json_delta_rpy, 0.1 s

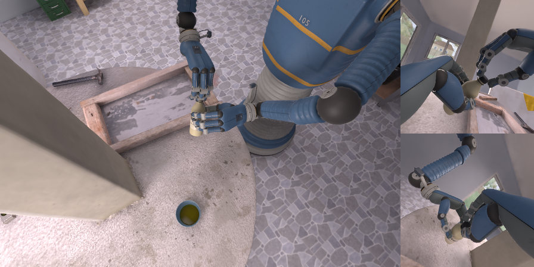R 674 -28 316, 37 39 -85, 8 89 44, 23, tips 26 48 198, 37 98 200, 7 96 199, -22 92 194. L 709 16 236, 63 -70 -33, -73 -41 -54, 57, tips 28 -31 198, 37 -114 200, 7 -115 199, -22 -111 193. Camera 975 443 1100, -22 -35 -91, -83 55 -1

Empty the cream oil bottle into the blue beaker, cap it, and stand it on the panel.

{"right": {"position": {"x": 0.3, "y": 0.2, "z": 0.1}, "rotation": {"roll": 1.9, "pitch": 2.0, "yaw": -4.7}, "grip": 0.05, "thumb": {"thumb_x": 0.0, "thumb_y": 3.6, "thumb_z": -1.5}, "index": {"index_x": 0.0, "index_y": -2.0, "index_z": -1.0}, "middle": {"middle_x": 0.0, "middle_y": -1.0, "middle_z": 0.0}}, "left": {"grip": 0.28}}
